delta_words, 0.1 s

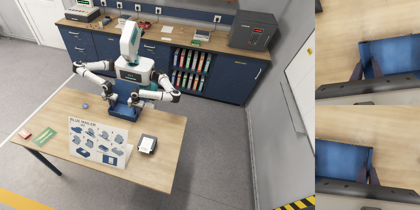R -362 1125 962, 0 100 -1, -95 0 30, 9. L -142 1124 893, 0 100 0, -95 0 31, 28. Base. Camera 1952, 2 75 67, 100 -3 0

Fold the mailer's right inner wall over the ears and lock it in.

R left 1 down 11 away 2 ccw 1 close 4 L right 6 down 3 near 2 tipaway 0 close 23 B500500500
